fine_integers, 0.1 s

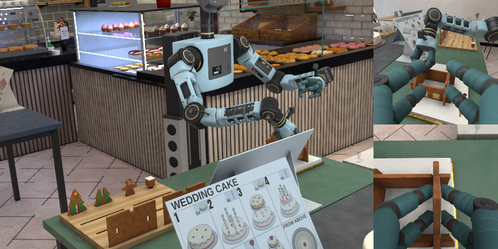R 569 -179 95, 18 62 -76, 96 -27 1, 1, tips 19 -8 131, 19 9 131, -19 9 131, -19 -8 131. L 513 60 246, 1 -99 -15, -100 -1 1, 23, tips 18 20 131, 19 -20 131, -19 -20 131, -19 20 131. Base. Camera 1362 -1930 736, -58 77 -28, 81 59 -5
56945,-17897,9494,-20829,-15855,-7702,109,1861,-794,13073,1857,934,13096,-1857,909,13086,-1857,-835,13069,51300,6043,24587,13236,-13101,11359,2336,1832,1990,13100,1857,-1966,13131,-1857,-2010,13107,-1857,1980,13107,0,0,0

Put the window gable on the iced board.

56919,-17863,8125,-20846,-15858,-7704,0,1861,315,12571,1857,-1040,12019,-1857,-922,12168,-1857,1006,12104,51315,6048,24577,13240,-13104,11353,2358,1831,1995,13097,1857,-2013,13124,-1857,-2020,13102,-1857,1977,13100,-3,-8,-1
